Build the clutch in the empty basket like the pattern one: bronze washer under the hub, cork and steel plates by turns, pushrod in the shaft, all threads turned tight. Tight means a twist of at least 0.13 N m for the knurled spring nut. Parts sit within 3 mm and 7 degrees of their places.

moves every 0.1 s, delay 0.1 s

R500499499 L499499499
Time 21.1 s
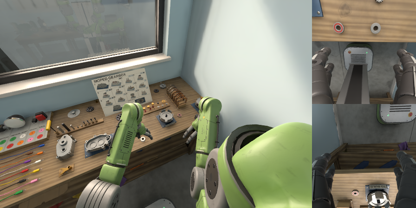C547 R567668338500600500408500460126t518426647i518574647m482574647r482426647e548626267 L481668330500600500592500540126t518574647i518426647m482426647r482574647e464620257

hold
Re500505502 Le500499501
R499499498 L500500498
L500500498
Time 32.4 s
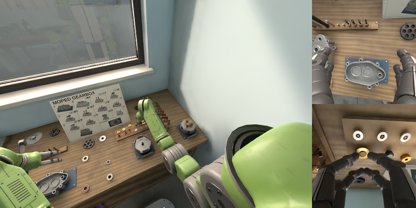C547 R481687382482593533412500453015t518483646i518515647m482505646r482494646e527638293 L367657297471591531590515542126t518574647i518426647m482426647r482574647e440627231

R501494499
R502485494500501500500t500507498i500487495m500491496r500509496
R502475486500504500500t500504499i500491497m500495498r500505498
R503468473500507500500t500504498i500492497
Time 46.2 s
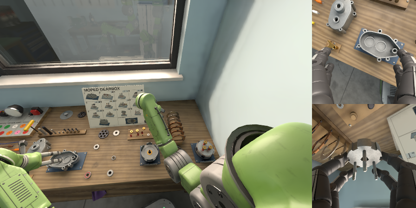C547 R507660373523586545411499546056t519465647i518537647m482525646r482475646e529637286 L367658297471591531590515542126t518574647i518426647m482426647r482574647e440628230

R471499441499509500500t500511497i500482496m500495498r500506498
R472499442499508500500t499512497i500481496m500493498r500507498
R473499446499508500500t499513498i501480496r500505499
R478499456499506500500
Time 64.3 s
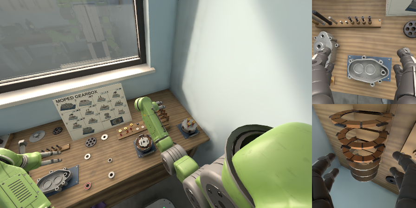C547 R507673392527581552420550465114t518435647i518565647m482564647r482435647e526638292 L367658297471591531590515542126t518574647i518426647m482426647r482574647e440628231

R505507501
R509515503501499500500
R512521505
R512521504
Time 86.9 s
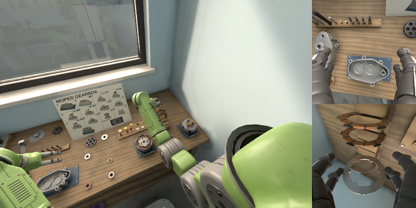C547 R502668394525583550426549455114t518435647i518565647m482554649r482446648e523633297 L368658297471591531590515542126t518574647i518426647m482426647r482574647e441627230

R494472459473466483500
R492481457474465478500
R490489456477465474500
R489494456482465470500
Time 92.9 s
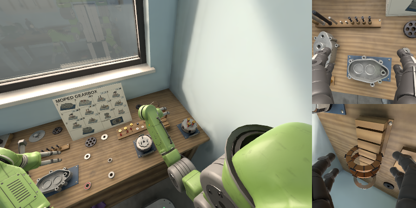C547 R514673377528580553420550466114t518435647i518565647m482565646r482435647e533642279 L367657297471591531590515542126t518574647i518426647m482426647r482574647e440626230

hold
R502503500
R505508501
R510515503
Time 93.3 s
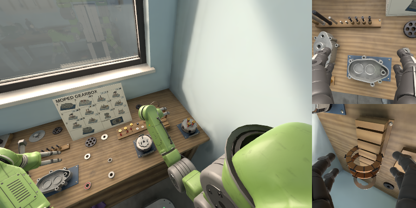C547 R514674377528580553421550466114t518435647i518565647m482565646r482435647e533642279 L367657297471591531590515542126t518574647i518426647m482426647r482574647e440626230

R513520504
R512520504
R509515503
R505508501
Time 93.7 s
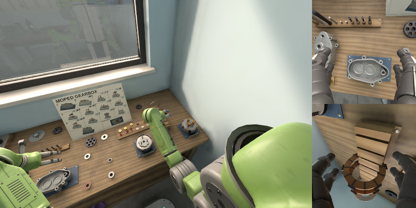C547 R518681379528580553420550466114t518435647i518565647m482565646r482435647e535644278 L367657297471591531590515542126t518574647i518426647m482426647r482574647e440626230

hold
hold
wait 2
Rm500496501r500502500
Rm500494501r500506501
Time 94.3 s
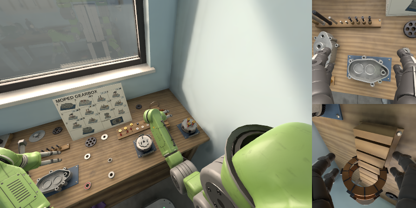C547 R519683379528580553421550466114t518435647i518565647m482565646r482435647e536644278 L367657297471591531590515542126t518574647i518426647m482426647r482574647e440626230

Rm500494501r500506501
Rm500494501r500506501
Rm500494501r500506501
Rm500494501r500506501
Rr500506501
hold
Rm500494501
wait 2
R499497499
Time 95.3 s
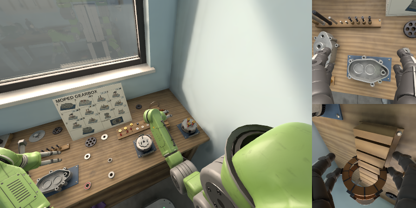C547 R519683379528580553421550466114t518435647i518565647m482559647r482442648e536644278 L367657297471591531590515542126t518574647i518426647m482426647r482574647e440626230

R498493498
R495488497
R493484495
R491481495
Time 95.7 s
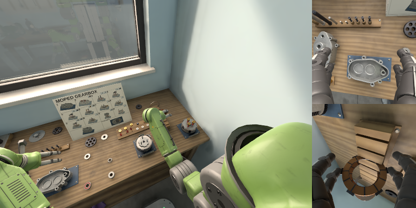C547 R518680379528580553421550466114t518435647i518565647m482559647r482442648e535644278 L367657297471591531590515542126t518574647i518426647m482426647r482574647e440626230

R491479494499499499500
R491472491494494498500
R491462487488487497500
R491452482482480493500
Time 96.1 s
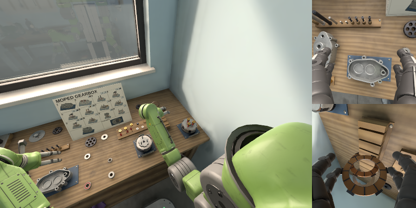C547 R513669376526583550424549458114t518435647i518565647m482559647r482442648e533641279 L367657297471591531590515542126t518574647i518426647m482426647r482574647e440626230

R490446479477474489500
R487452477475470484500
R485464475475467480500
R483479473477466475500
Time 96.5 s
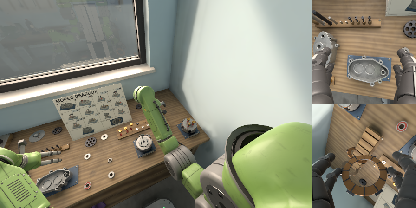C547 R508650367526591532456541420114t518435647i518565647m482559647r482442648e529627286 L367657297471591531590515542126t518574647i518426647m482426647r482574647e440626230

R481490472481465472500
R479496470486465469500
R479499469491465467500e485491481
R479508468497466467500e490511475 Le500498500
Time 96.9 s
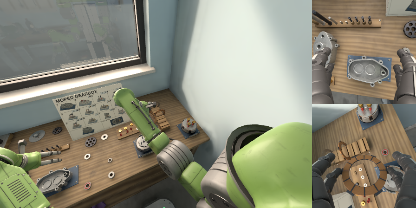C547 R500646355549582528517523404114t518435647i518565647m482559647r482442648e522612283 L367657297471591531590515542126t518574647i518426647m482426647r482574647e441626230

R480521468502467468500e496512484 Le498503501
R481536468506469471500
R483547469509471475500
R488552474510476480500
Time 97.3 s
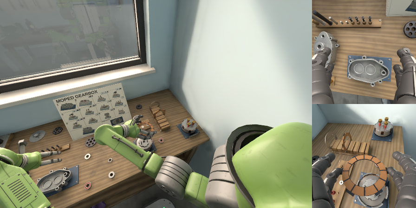C547 R491656343561554558565506425114t518435647i518565647m482559647r482442648e521617272 L367658297471591531590515542126t518574647i518426647m482426647r482574647e441627231

R492546482508483486500
R496534490505491493500
R499522496501496498500
R501511499
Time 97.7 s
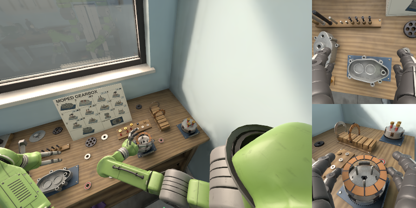C547 R487672337555537575581499441114t518435647i518565647m482559647r482442648e523628265 L367658297471591531590515542126t518574647i518426647m482426647r482574647e440627231

R502503500500500501500
hold
hold
R501500499
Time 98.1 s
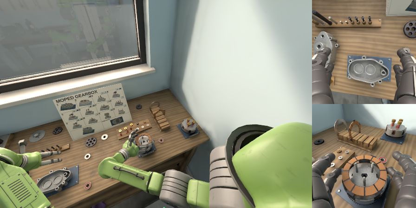C547 R488674337555537575581500441114t518435647i518565647m482559647r482442648e523630265 L367658297471591531590515542126t518574647i518426647m482426647r482574647e440627231

R501502499
R501504499
R501506499499500500500
R501507499
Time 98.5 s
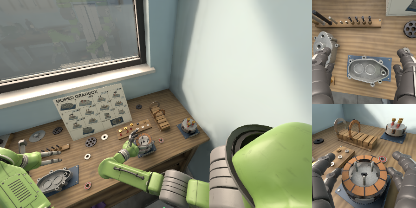C547 R488675337555537575581500441114t518435647i518565647m482559647r482442648e523630265 L367658297471591531590515542126t518574647i518426647m482426647r482574647e440627231

R502508499
R501508500
R501509500
R501506499
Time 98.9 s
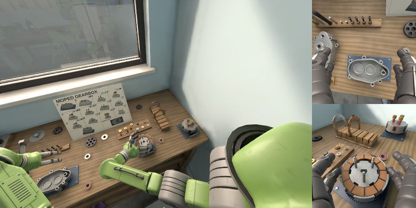C547 R487679337555538575581499441114t518435647i518565647m482559647r482442648e522631265 L367658297471591531590515542126t518574647i518426647m482426647r482574647e440627231

R502503499
hold
hold
hold
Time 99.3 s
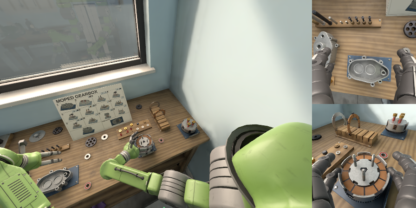C547 R488681337555538575581499441114t518435647i518565647m482559647r482441648e522632265 L367658297471591531590515542126t518574647i518426647m482426647r482574647e440627231

R501500499m500497501r500503501
Rm500500501r500501500
R501499500t500499500i500501500m500501500r500499500
R501496500t500498500i500502500m500501500r500498500
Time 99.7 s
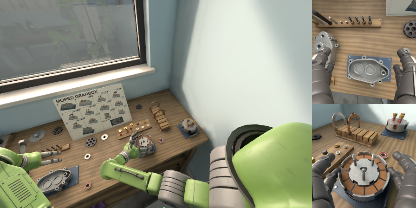C547 R488681336555538575581499441114t518435647i518565647m482560648r482441648e522632265 L367658297471591531590515542126t518574647i518426647m482426647r482574647e440627231

R502488503499502502500i500501500r500499500
R503479508498505504500i500499500m500501500
R505469521494513511500t500501500m500503499r500498499
R507463535491522518500m500504499r500497499
